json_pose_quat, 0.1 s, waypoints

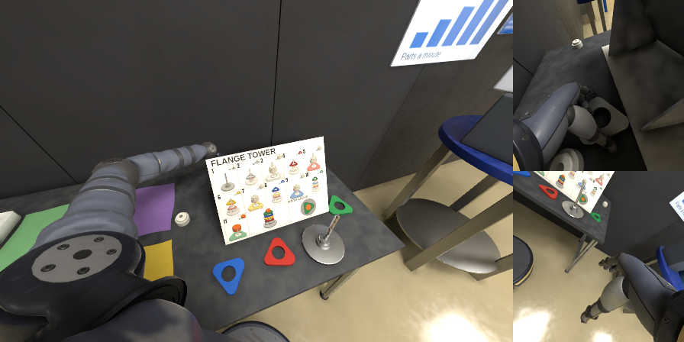R 282 -488 200, 0 0 -100, 77 64 0, 96, tips 15 -12 123, 21 106 124, 4 106 125, -13 107 122, -28 104 102. L 559 368 10, -18 -29 -94, -85 53 0, 73, tips 16 13 123, 15 -106 124, 6 -43 74, -10 -40 66, -21 -39 60. Base. Head 30 42. Camera 122 41 587, 64 37 -67, 50 -87 0
{"right": {"position": [0.282, -0.488, 0.200], "rotation": [0.003, -0.424, -0.906, -0.001], "gripper": 0.096, "thumb": [0.015, -0.012, 0.123], "index": [0.021, 0.106, 0.124], "middle": [0.004, 0.106, 0.125], "ring": [-0.013, 0.107, 0.122], "little": [-0.028, 0.104, 0.102]}, "left": {"position": [0.559, 0.368, 0.010], "rotation": [0.150, 0.480, -0.860, 0.085], "gripper": 0.073, "thumb": [0.016, 0.013, 0.123], "index": [0.015, -0.106, 0.124], "middle": [0.006, -0.043, 0.074], "ring": [-0.010, -0.040, 0.066], "little": [-0.021, -0.039, 0.060]}, "base": [0.000, 0.000, 0.000], "head": [0.524, 0.732]}

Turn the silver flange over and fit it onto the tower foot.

{"right": {"position": [0.282, -0.488, 0.201], "rotation": [0.002, -0.428, -0.904, 0.000]}, "left": {"position": [0.557, 0.368, 0.006], "rotation": [0.150, 0.480, -0.860, 0.086], "gripper": 0.058, "thumb": [0.015, 0.006, 0.125], "index": [0.015, -0.095, 0.126], "ring": [-0.010, -0.040, 0.065], "little": [-0.021, -0.039, 0.059]}, "base": [0.000, 0.000, -0.001], "head": [0.517, 0.731]}
